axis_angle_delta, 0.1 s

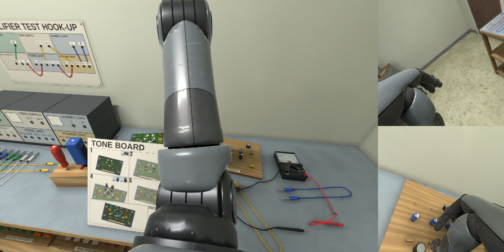R 45 -655 66, 0 -5 -100, -55 -83 5, 5, tips 17 31 124, 25 61 125, 6 44 75, -13 40 67. L 556 242 384, 0 0 -100, -100 0 0, 96, tips 17 13 122, 29 -106 123, 6 -107 125, -18 -107 121. Base. Head -83 35. Camera 61 -87 608, 10 -81 -58, -99 -12 0

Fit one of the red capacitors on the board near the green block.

right position: -4.4 1.5 0.0; rotation: 0.09 0.02 -1.00 2.8; gripper: 0.6; thumb: 0.0 0.0 0.0; index: 0.0 0.0 0.0; middle: 0.0 0.0 0.0; ring: 0.0 0.0 0.0
left position: 0.0 0.0 0.0
head: 0.1 0.0
